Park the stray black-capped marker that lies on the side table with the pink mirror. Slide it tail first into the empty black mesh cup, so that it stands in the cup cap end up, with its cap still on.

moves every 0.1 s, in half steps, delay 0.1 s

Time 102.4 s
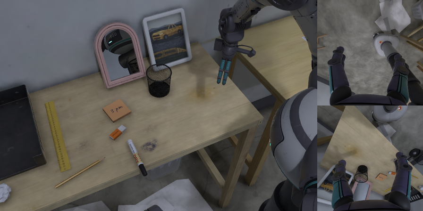C549 R546657418500600500465500406083t500450596i508549597m492549597e559571386 L493664292500600500535500594083t500550596i508451597m492451597e524600251

hold
R500504500 L500504500
R500516500e500516500 L500516500e500516500
R500532500e502534498 L500532500e500534500
R500544500e500544500 L502544500e500544500
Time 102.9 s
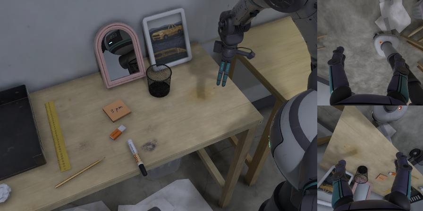C549 R545659418500600500465500406083t500450596i508549597m492549597e559572386 L493667292500600500535500594083t500550596i508451597m492451597e524601251

R500550500e497546506 L500552500e498544502
R502548500e497544506 L500548500e496544502
R502542500e498540502 L500540500e500540500
R500536500e500538498 L502536500e502538500
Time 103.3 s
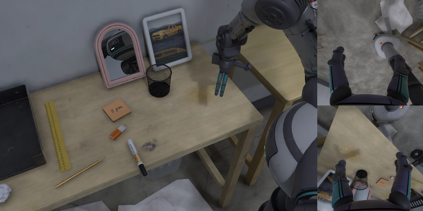C549 R546670418500600500465500406083t500450596i508549597m492549597e558582387 L493678292500600500535500594083t500550596i508451597m492451597e524611252

R500538500e500540500 L500538500e500538500
R500538500e500540500 L500538500e500540500
R500536500e502538498 L500536500e502538500
R502528500e505536492 L500528500e504538498
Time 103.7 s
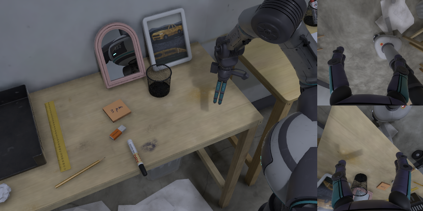C549 R545679418500600500465500406083t500450596i508549597m492549597e558591387 L493686292500600500535500594083t500550596i508451597m492451597e524619251

R502514500e505522492 Le504524498
L502502500
hold
hold
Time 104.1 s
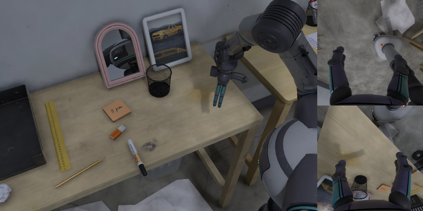C549 R546681418500600500465500406083t500450596i508549597m492549597e559596385 L493689292500600500535500594083t500550596i508451597m492451597e524625251

hold
R481506490507504515500t500501500i500499500m500499500
R460514477515508531500t500504500i500496500m500496500
R452516472515508535500t500508500i500492500m500492500
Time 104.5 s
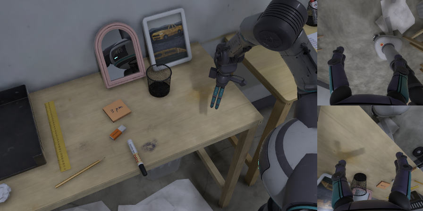C549 R542683417492600504463501407083t500451596i508548597m492548597e560595386 L493689292500600500535500594083t500550596i508451597m492451597e524625251

R449518470513510535500t500510500i500490500m500490500
R447518466513510533500t500511500i500489500m500489500
R445518464511512533500t500509500i500489500m500489500e519538611
R430522456507516534500t500507500i500489500m500489500
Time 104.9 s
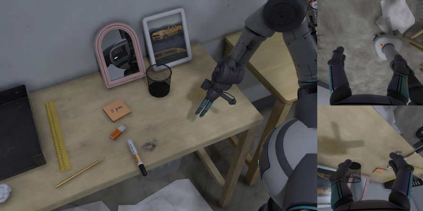C549 R531687410468593515456499410063t500462596i508537597m492537597e567595401 L493689292500600500535500594083t500550596i508451597m492451597e524625251

R415526445503518534500t500505500i500496500m500496500
R411528437496518524500t500505500i500496500m500496500
R412530435487520513500t500502500
R420530436480520500500t500512499i500485498m500485498
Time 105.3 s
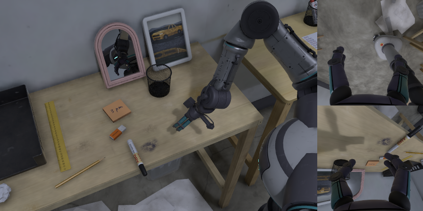C549 R512693397452585520445488418049t500469597i508529597m492529597e557608410 L493689292500600500535500594083t500550596i508451597m492451597e524624251

R431528439477520490500t500498500i500498500m500498500
R444522448477518486500t500500499i500501500m500501500
R452518456477516484500t500500499i500504500m500504500e472540482
R452520456472520478500t500501500i500503500m500503500e475564508
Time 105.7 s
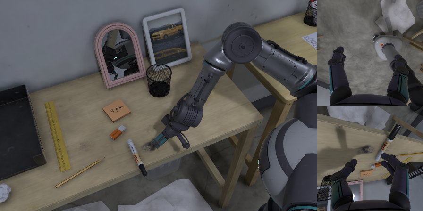C549 R498698384461591512432480430043t500471596i508525597m492525597e546615398 L493689292500600500535500594083t500550596i508451597m492451597e524624251

R450522454468526473500
R454522456468530473500
R463520463472530476500
R480512480485518487500
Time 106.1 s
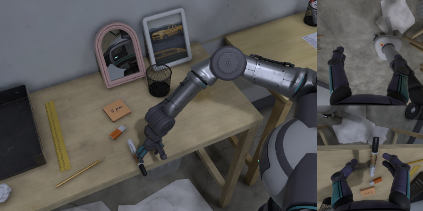C549 R487704373483598494414482453043t500472596i508527597m492527597e539635396 L493689292500600500535500594083t500550596i508451597m492451597e524624251

R494502495
hold
hold
R494520497500506500500t500501500i500498500m500498500
R489540493500510500500t500505500i500495500m500495500
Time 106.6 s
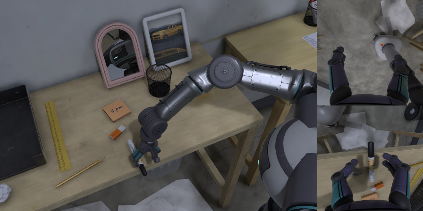C549 R486704372485599492412483455043t500472596i508527597m492527597e538637395 L493689292500600500535500594083t500550596i508451597m492451597e524624251

R492540495500508500500
R496532498t500505500i500495500m500495500
R496524498i500498500m500498500
R496518498t500506499i500496499m500496499
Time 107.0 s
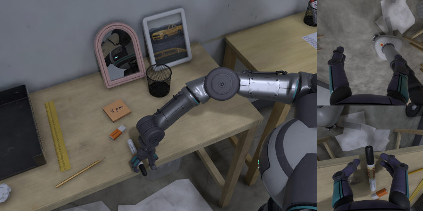C549 R484713371485599493410483460034t500477596i508522597m492522597e537644391 L493689292500600500535500594083t500550596i508451597m492451597e524624251

R498514498t500502500i500498500m500498500
R500510500t500503500i500498500m500498500
R500504500t500507498i500494499m500494499
Rt500501500i500499500m500499500
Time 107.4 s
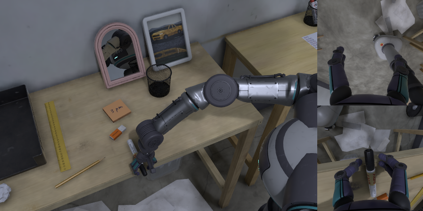C549 R484716371484599493410483460028t500480596i508520597m492520597e537647389 L493689292500600500535500594083t500550596i508451597m492451597e524624251

Rt500499500
Rt500500501i500499501m500499501
Rt500504500i500496500m500496500
Ri500495500m500495500
Rt500505500i500495500m500495500
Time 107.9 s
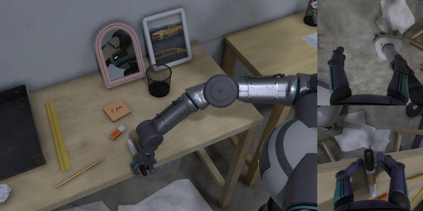C549 R484716371484599493410483460022t500484596i508517597m492517597e537648389 L493689292500600500535500594083t500550596i508451597m492451597e524624251

Rt500505500i500495500m500495500
Rt500505500i500495500m500495500
Rt500499500m500499500
Rt500505498i500496498m500495498
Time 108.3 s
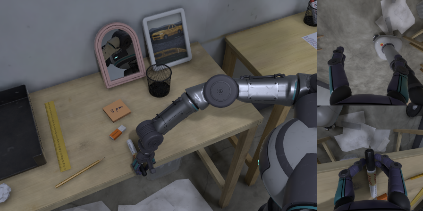C549 R484716371484599493410483460013t500488596i508512597m492513597e537648389 L493689292500600500535500594083t500550596i508451597m492451597e524624251

Rt500510496i500493497m500492497
Rt500514494i500492496m500490496
R500498500
R500492500t500513494i500491496m500490496
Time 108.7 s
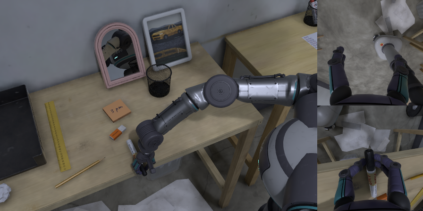C549 R484716371484599493410483460012t500488596i508511597m492512597e537648389 L493689292500600500535500594083t500550596i508451597m492451597e524624251

R500482500m500489496
R502470500i500490497
R502462500
R500454500
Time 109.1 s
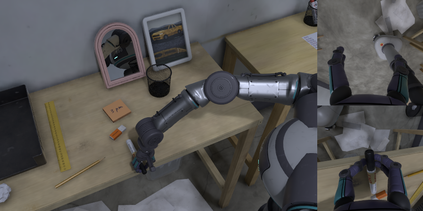C549 R484712371484599493410483460011t500489596i508511596m492512597e537644390 L493689292500600500535500594083t500550596i508451597m492451597e524624251

R500452500
R502470500
hold
hold
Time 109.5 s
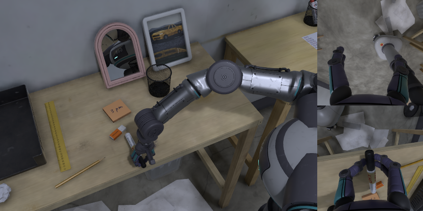C549 R484704371484599493410483460011t500489596i508511597m492511597e538638392 L493689292500600500535500594083t500550596i508451597m492451597e524624251

hold
hold
R501484512489514511500
R502466526478532520500e523460558
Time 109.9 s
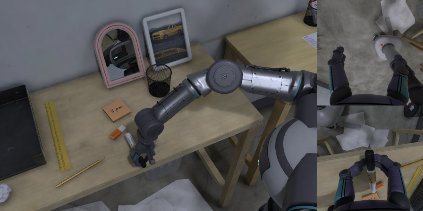C549 R484703371483598492410481461011t500489596i508511597m492511597e538637392 L493689292500600500535500594083t500550596i508451597m492451597e524624251

R505450540472542524500e536446569
R508442551466548529500e544440569
R509436563464554529500e556438566
R510432575464556529500
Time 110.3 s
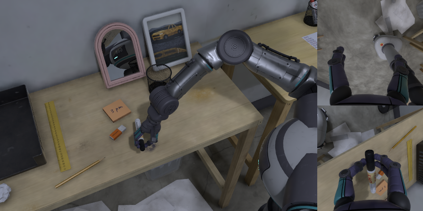C549 R485690383456587479410456507011t500489596i508511597m492511597e548623409 L493689292500600500535500594083t500550596i508451597m492451597e524624251

R511430587466556529500
R512432595468556529500
R510436599472558530500
R510440601477558532500
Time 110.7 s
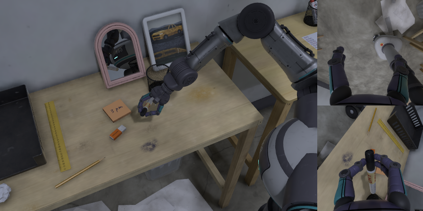C549 R486677401432572483431446548011t500489596i508511597m492511597e558613415 L493689292500600500535500594083t500550596i508451597m492451597e524624251

R510448599481558534500
R508456596483560538500
R507464590485560541500
R507472580488556543500
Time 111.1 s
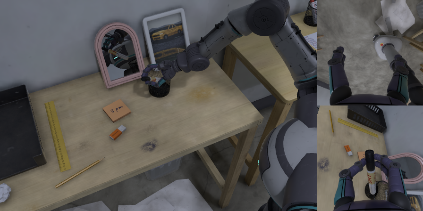C549 R488665423414549509476443579011t500489596i508511597m492511597e561603408 L493689292500600500535500594083t500550596i508451597m492451597e524624251

R506482568490552545500
R505490558492548545500
R504496546491542543500
R503500538491536539500
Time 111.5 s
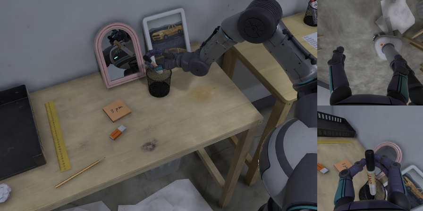C549 R489661438411521541526451583011t500489596i508511597m492511597e556606406 L493689292500600500535500594083t500550596i508451597m492451597e524624251

R503504538494526529500
R505508538497516518500
R504504522
R500500506
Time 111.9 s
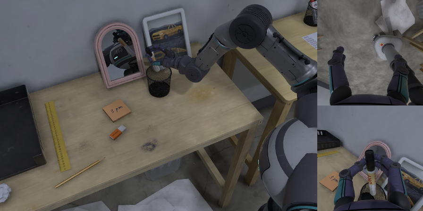C549 R490662446417507555549461578011t500489596i508511597m492511597e553612409 L493689292500600500535500594083t500550596i508451597m492451597e524624251

R500500500500500500500
hold
hold
R502524502
R502546504
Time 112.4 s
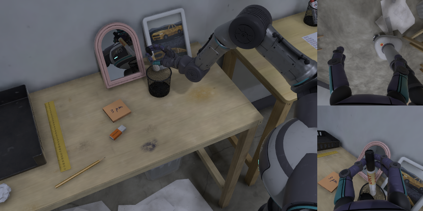C549 R490663447417506555549461578011t500489596i508511597m492511597e552615410 L493689292500600500535500594083t500550596i508451597m492451597e524624251

R502554504502500502500
R504554504
R504554504
R502554504
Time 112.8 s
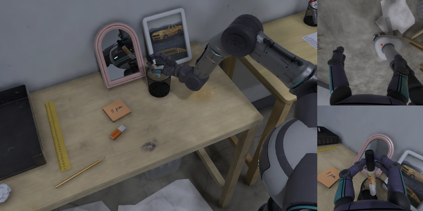C549 R491674447417505555549461578011t500489596i508511597m492511597e550622412 L493689292500600500535500594083t500550596i508451597m492451597e524624251

R502548506
R502542504
R502534502
R502526502
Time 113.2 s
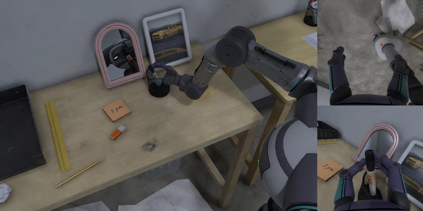C549 R491685449417505555549461578011t500489596i508511597m492511597e548632413 L493689292500600500535500594083t500550596i508451597m492451597e524624251

R502518502
R502512500
R500508500
R500502500
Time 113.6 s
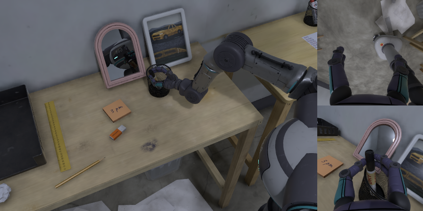C549 R492689449417505555549461578011t500489596i508511597m492511597e547636414 L493689292500600500535500594083t500550596i508451597m492451597e524624251

hold
hold
hold
Rt500509497i500492497m500492497
Rt500503499i500497499m500497499
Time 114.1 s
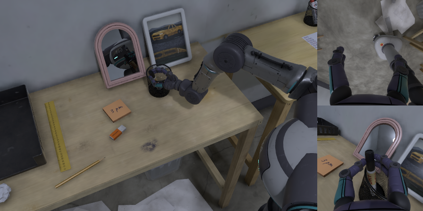C549 R492690449417505555549461578011t500489596i508511597m492511597e547637414 L493689292500600500535500594083t500550596i508451597m492451597e524624251

Rt500499500i500501500m500501500
hold
Ri500501500m500501500
Rt500499500i500501500m500501500
